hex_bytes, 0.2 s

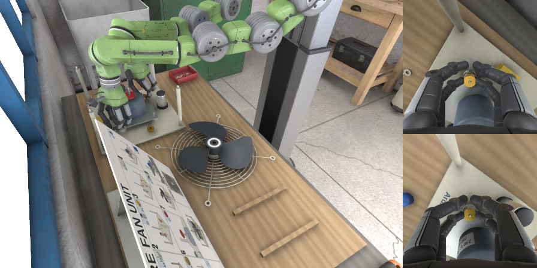R -219 572 838, 13 98 13, 88 -6 -48, 3, tips 18 -11 144, 18 8 144, -18 18 147, -18 -18 147. L -288 574 640, -8 99 -14, -88 0 48, 6, tips 18 12 144, 18 -10 144, -18 -17 147, -18 18 146. Base. Camera 630, 0 69 72, 100 -1 0

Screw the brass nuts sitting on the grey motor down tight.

7FA8288067A37E9A00FFF8008217EA8007CA7DE8007C37E18008397DD7F98207FD7AE7FCA04FFF8007847BD8008AB7968008B8781800750787800800800
